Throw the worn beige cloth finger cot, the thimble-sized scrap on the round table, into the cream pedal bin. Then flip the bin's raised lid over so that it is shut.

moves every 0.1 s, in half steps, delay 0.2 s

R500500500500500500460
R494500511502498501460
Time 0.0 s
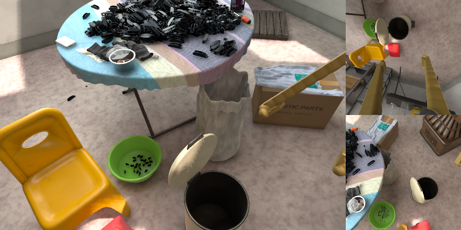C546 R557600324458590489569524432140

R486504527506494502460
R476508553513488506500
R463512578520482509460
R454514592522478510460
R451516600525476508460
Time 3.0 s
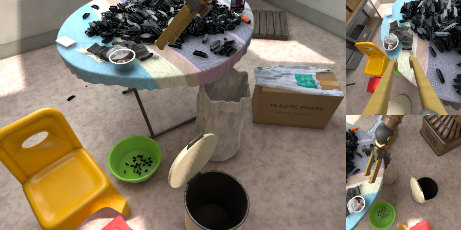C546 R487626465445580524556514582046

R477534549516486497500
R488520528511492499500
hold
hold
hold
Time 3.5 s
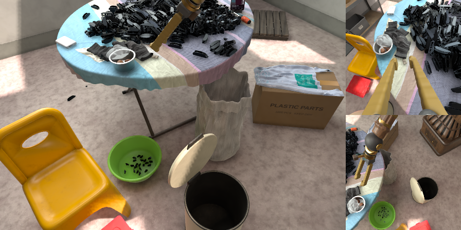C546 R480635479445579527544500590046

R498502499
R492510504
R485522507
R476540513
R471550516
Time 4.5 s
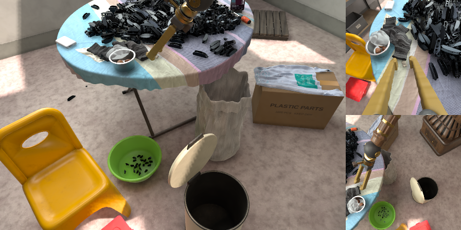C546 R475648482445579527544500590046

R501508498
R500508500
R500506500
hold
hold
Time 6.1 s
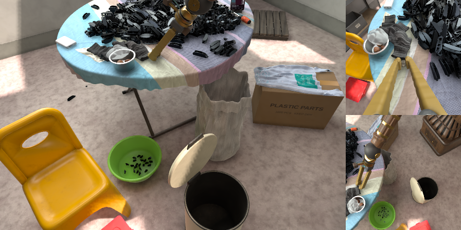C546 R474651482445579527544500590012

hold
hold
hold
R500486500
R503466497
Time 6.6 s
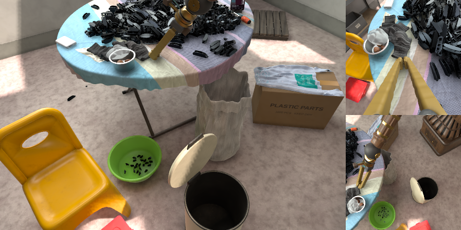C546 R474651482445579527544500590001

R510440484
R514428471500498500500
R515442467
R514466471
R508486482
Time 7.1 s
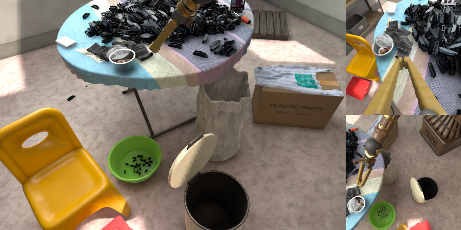C546 R476638478444578527543500590001

hold
R501502498499498497500
hold
hold
R500500500
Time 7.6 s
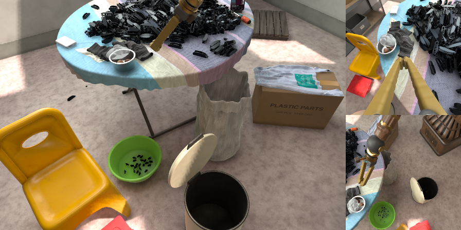C546 R478636475445579526543500590001

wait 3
R508500484
R515502463499498502500
R526504435501496503500
R536506413500494500500
R541506400500492500500
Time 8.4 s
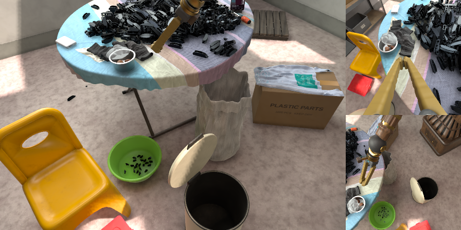C546 R479636471444579526542500591001

R543508399501492498500
R542508396499492497500
R541508398498492499500
R541510398498492499500
R541508398499492497500
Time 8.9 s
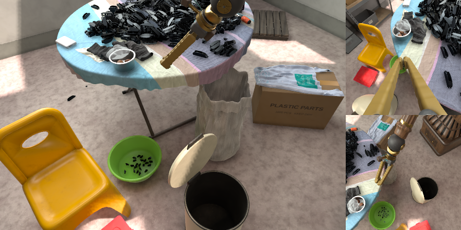C546 R490638446442578523536500593001

R543508394499492497500
R541506393501490498500
R539508393501490498500
R538508395498490499500
R541508393498490499500
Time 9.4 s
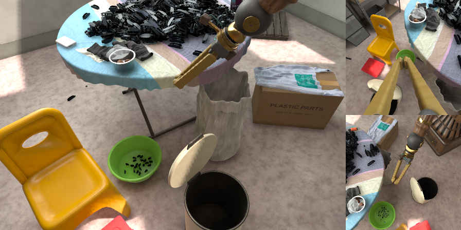C546 R502641419440578519529499596001

R542510396498490499500
R541512393498490499500
R541518398499490497500
R539526399499488497500
R538538403498488499500
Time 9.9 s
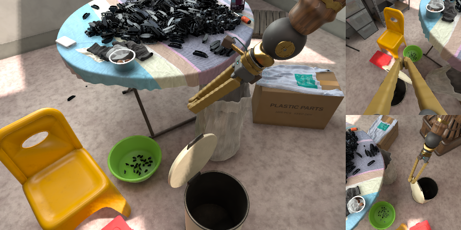C546 R513643391438577513521500598001

R536554413498490499500
R531570422498490499500
R526584437499492497500
R519594450499494497500
R516602465498494499500
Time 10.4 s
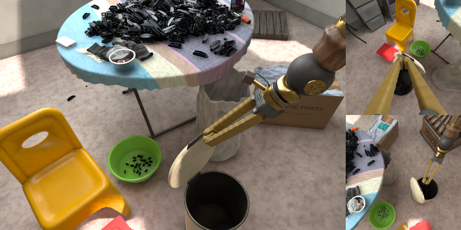C546 R523656366438578508512500599001

R510606476498496499500
R507608486
R503608491501498498500
R504608493
R504608493
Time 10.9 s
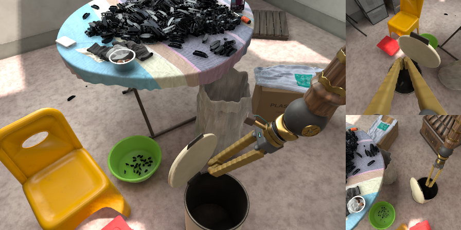C546 R527683357439579505508500600001

R503608492
R503608492498498499500
R503606492
R504600495
R504578495500500500500
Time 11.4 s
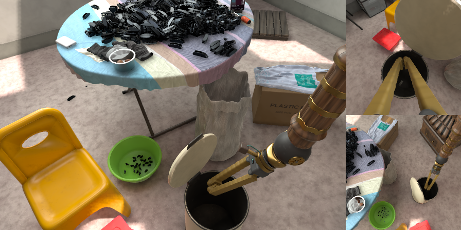C546 R527713355439579504507500600001

R503552497
R501524498
R500508500
hold
hold
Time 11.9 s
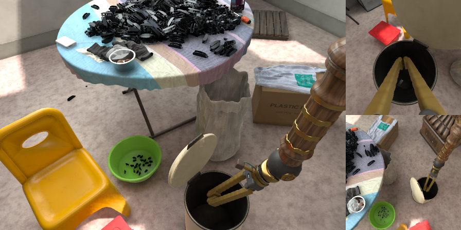C546 R528732354440580504507500600001

hold
hold
R500498500
hold
R500498500
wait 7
R500498500501500498535
hold
hold
hold
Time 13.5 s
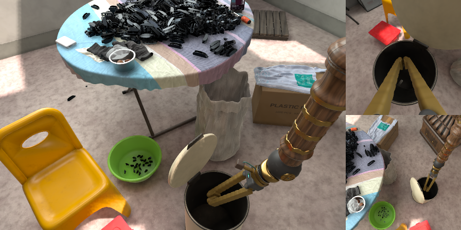C546 R528731354440580504507500600001

R500500500
hold
hold
hold
hold
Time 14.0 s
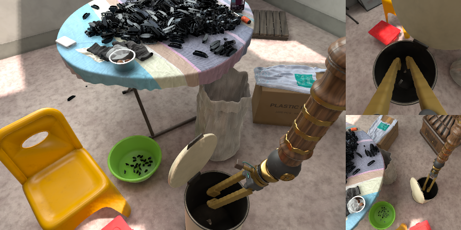C546 R528731354440580504507500600025

hold
hold
hold
hold
hold
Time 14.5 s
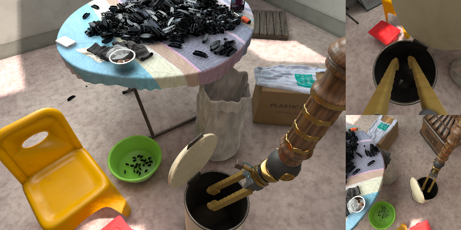C546 R528731354440580504507500600036

R499480502
R499456504
R497426508
R497406509
R497392509
R497388509
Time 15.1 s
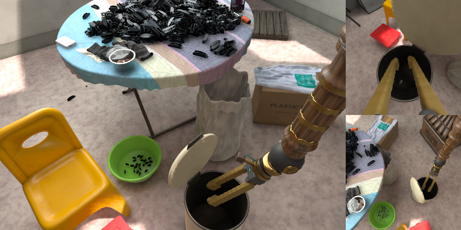C546 R527720355440580504507500600036

R499388510501502498500
R496388511
R497388509
R497388509499502497500
R495388509
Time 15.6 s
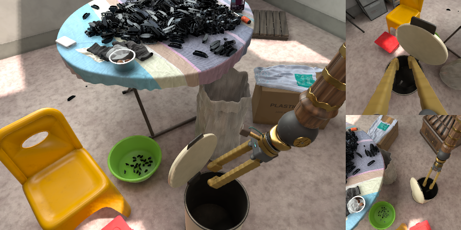C546 R527690358440580505508500600036

R494388513
R487392521501502498500
R476400532501504498500
R457420551500506500500
R441444567500508500500
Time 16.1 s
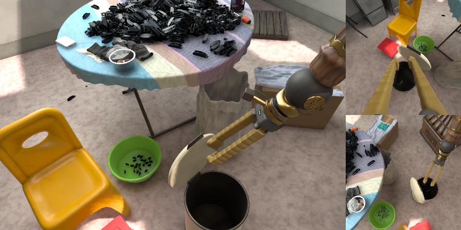C546 R524660362441581506510500600036

R431468578500508500500
R426490580500508500500
R428514581501508503500
R435536573501506503500
R455568552501504503500
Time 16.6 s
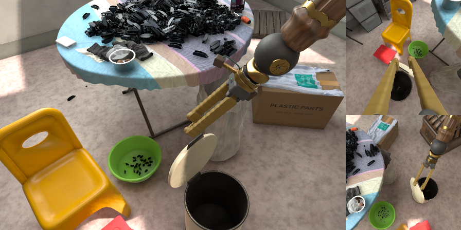C546 R507650381443582509516500599036

R475588530
R490578511
R499554502
R503526499
R503510499
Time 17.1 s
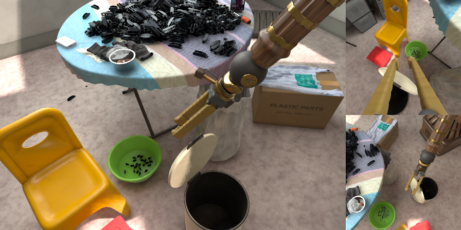C546 R498668390442581511519500598036

hold
hold
R510498489
R520498477
R530498468500498500500
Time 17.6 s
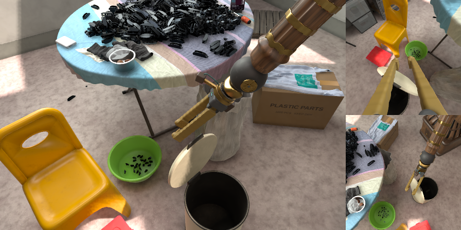C546 R499670390442581511519500598036

R534500463500496500500
R541502455500496500500
R547506449499496497500
R550510445499494497500
R551516444500494500500
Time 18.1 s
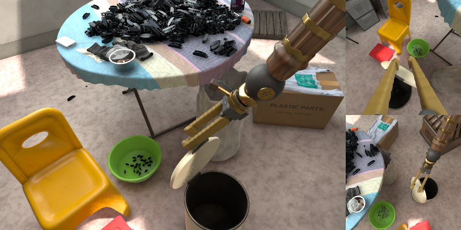C546 R508670380441580510516500599036

R552522442500494500500
R553522444500494500500
R551524444499494497500
R548524447499494497500
R540522457500494500500
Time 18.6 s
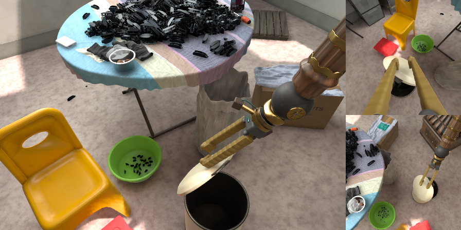C546 R522675365441580507511500599036

R530518468500496500500
R515510482
hold
hold
hold
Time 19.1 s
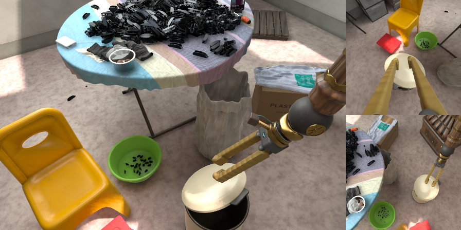C546 R530680356441581505508499600036

hold
hold
hold
R511484499500498500540
R523464500499498502540
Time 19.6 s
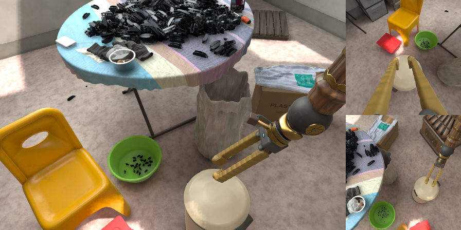C546 R530680356441581505508500600036

R537438498499500502540
R550420496499500502540
R556410496501500503539
R554414495501500503500
R544432496
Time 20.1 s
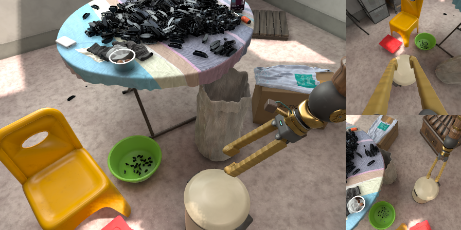C546 R539665356440580504507500600053

R528456497
R513478498500500500500
R504492499
hold
hold
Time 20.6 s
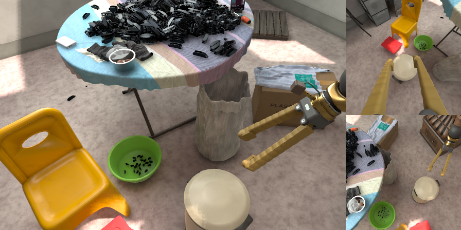C546 R547652355438579505507500600079

hold
hold
hold
hold
hold
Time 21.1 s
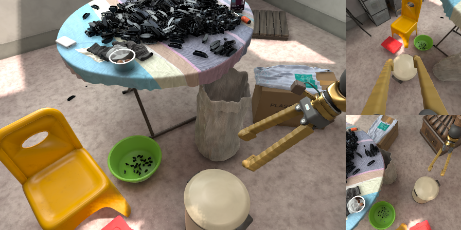C546 R547652355439579505507500600079

hold
hold
hold
hold
hold
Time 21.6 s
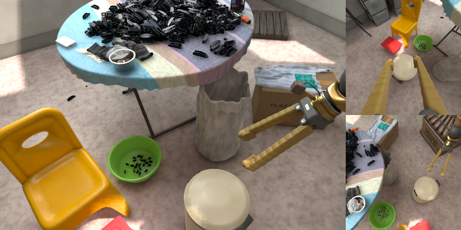C546 R547652355439579505507500600079

done
